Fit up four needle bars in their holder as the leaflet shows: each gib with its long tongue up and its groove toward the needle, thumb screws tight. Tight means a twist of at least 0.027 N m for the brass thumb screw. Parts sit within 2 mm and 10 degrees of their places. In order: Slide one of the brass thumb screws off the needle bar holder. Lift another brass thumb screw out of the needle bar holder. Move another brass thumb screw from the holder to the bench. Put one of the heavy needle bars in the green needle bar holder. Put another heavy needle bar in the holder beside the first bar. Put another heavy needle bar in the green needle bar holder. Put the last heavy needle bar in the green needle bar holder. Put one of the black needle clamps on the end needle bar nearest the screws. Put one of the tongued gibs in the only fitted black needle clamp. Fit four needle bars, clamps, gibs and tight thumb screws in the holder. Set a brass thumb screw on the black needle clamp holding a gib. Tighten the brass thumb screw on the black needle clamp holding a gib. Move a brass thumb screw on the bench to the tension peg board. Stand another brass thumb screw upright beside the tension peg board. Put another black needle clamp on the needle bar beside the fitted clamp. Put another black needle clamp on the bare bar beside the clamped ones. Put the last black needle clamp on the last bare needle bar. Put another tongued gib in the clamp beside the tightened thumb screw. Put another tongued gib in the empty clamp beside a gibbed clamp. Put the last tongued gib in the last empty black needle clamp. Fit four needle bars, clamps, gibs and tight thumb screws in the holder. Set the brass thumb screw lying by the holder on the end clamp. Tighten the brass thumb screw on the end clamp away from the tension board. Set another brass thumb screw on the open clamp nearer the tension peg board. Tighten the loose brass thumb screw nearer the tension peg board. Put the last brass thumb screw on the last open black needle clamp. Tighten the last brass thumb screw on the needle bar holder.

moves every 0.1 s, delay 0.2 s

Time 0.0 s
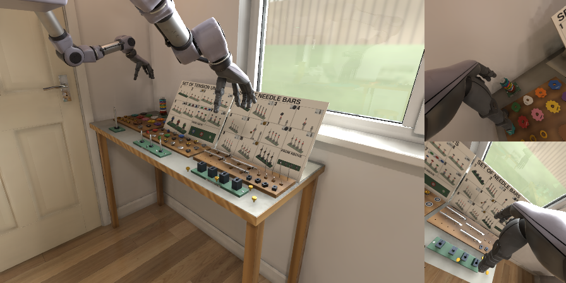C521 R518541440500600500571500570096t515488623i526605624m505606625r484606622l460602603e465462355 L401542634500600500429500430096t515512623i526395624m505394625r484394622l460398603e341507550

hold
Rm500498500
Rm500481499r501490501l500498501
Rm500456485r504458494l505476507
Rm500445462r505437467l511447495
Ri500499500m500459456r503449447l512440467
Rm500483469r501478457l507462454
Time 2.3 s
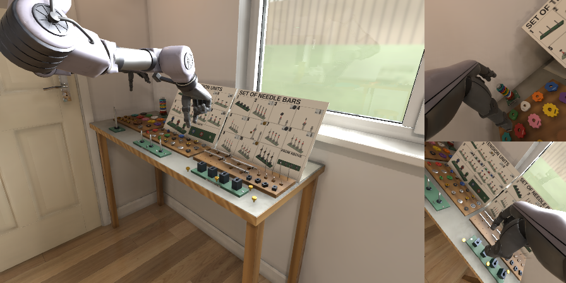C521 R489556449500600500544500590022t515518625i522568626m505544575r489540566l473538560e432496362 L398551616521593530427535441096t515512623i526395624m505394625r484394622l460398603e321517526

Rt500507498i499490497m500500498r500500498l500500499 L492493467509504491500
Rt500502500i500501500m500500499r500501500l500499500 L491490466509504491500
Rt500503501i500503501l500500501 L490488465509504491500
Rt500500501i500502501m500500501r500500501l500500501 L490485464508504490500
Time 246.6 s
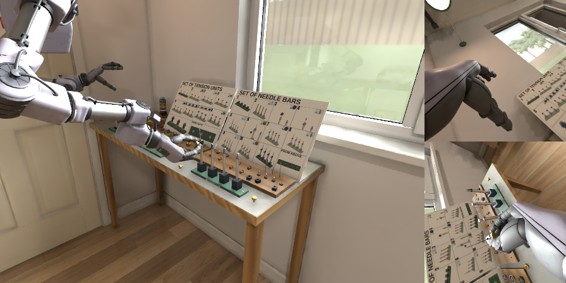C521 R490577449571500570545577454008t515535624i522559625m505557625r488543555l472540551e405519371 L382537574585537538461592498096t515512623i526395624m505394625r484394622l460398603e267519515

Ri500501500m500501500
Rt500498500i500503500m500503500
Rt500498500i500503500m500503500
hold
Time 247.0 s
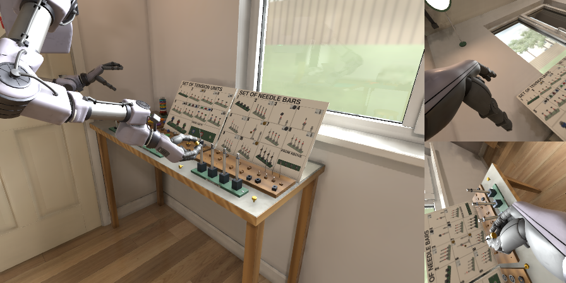C521 R490577449571500570545577454011t515534624i522561625m505559625r488543555l472540551e405519371 L382537574585537538461592498096t515512623i526395624m505394625r484394622l460398603e267519515

Rm500503500r500499503l500499503
R500500500500500499500t500498500r500499505l500499504
R500500500494500493500r500499505l500499504
R500500500486500485500r500499505l500499505
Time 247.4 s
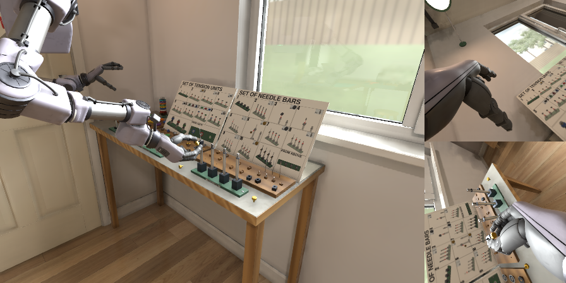C521 R490576449571500570545577454016t515532624i522564625m505563625r488542557l472539552e405519371 L382537574585537538461592498096t515512623i526395624m505394625r484394622l460398603e267519515

R499500500478500477500r500499505
R499500500473500472500r500499504l500499503
R499500500471501470500t500499501r500499503
R499500501472501471500l500500501
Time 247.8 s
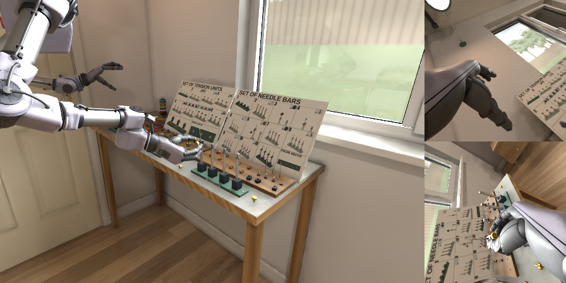C521 R490576449571500571561551439018t515530624i522564625m505564625r489541564l473538558e396526376 L382537574585537538461592498096t515512623i526395624m505394625r484394622l460398603e267519515

R499499501474501473500l500500501
R499500500475501473500
R499500501474501472500
R499500503475500473500
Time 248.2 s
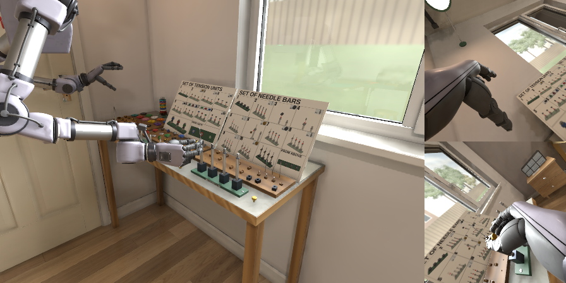C521 R490576449571501571570496429019t515529625i522564625m505564625r489540566l473538559e380539393 L382537574585537538461592498096t515512623i526395624m505394625r484394622l460398603e267519515

R500500502472500471500
R499500501468500465500
R499500502464500461500
R500501502462500460500
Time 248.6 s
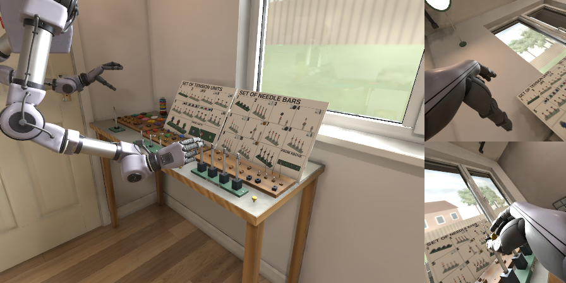C521 R490577449571501570558442442019t515529625i522564625m505564625r489540566l473538560e379546407 L382537574585537538461592498096t515512623i526395624m505394625r484394622l460398603e267519515

R500501501462499460500
R500500500462499460500
R501500499462499460500
R502501498461499459500
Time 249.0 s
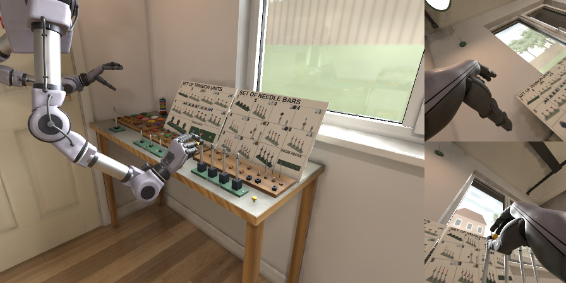C521 R489577450571501570512401488019t515529625i522564625m505564625r489540566l473538560e394549411 L382537574585537538461592498096t515512623i526395624m505394625r484394622l460398603e267519515

R501501498461499460500
R501500498460499459500
R501500498461499460500
R501500498461499460500
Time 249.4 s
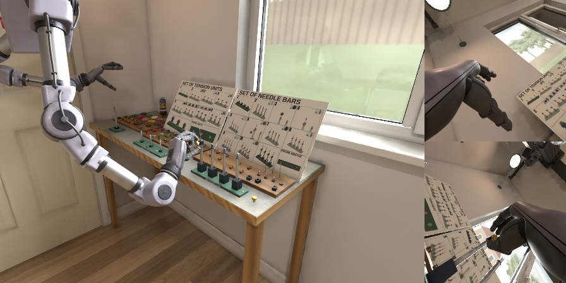C521 R490577450572500570459420543019t515529625i522564625m505564625r489540566l473538560e406546406 L382537574585537538461592498096t515512623i526395624m505394625r484394622l460398603e267519515

R501500498461499460500
R501499498461499460500
R501498498460500459500
R501498498461500460500
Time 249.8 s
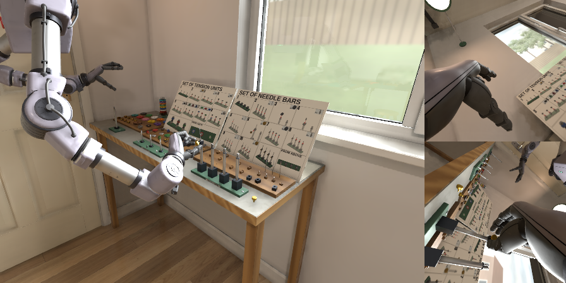C521 R490578450571500570431488571019t515529625i522564625m505564625r489540566l473538560e408538390 L382537574585537538461592498096t515512623i526395624m505394625r484394622l460398603e267519515

R500499499460499460500
R500499499461499461500
R500498500465500463500
R500498500472500471500
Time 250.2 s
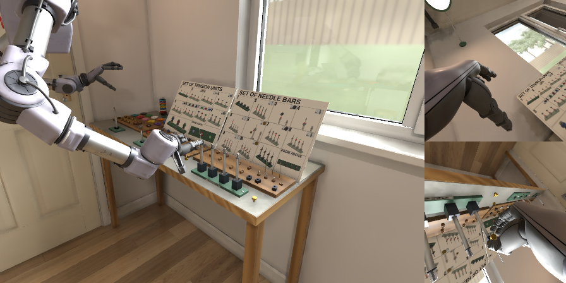C521 R490578449571500570445563555019t515529625i522564625m505564625r489540566l473538560e406523374 L382537574585537538461592498096t515512623i526395624m505394625r484394622l460398603e267519515

R500498500480500480500
hold
R500500500498500498500
R500500500500500500500
